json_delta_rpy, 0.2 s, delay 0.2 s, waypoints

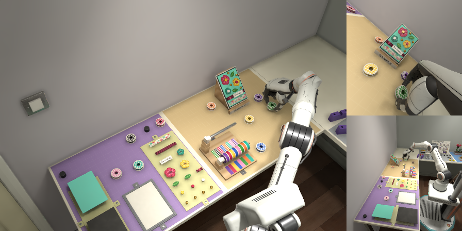R 630 -487 843, 1 -5 -100, 99 17 0, 24, tips 21 34 176, 21 96 178, 9 61 95, -14 57 86, -30 57 77. Base. Camera -205 461 2147, 58 -27 -77, -43 -90 0

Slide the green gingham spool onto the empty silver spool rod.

{"arm": {"position": {"x": -5.1, "y": 16.4, "z": 9.6}, "rotation": {"roll": 9.0, "pitch": 1.4, "yaw": -0.4}, "grip": 0.07, "thumb": {"thumb_x": 0.8, "thumb_y": 10.0, "thumb_z": -1.8}, "index": {"index_x": 0.9, "index_y": -8.8, "index_z": -2.0}, "middle": {"middle_x": 0.0, "middle_y": 0.0, "middle_z": -3.2}, "ring": {"ring_x": -0.1, "ring_y": 0.8, "ring_z": -3.0}, "little": {"little_x": 0.2, "little_y": 0.7, "little_z": -2.3}}, "base": {"forward": -0.5, "left": 0.3, "turn_left": 0.0}}
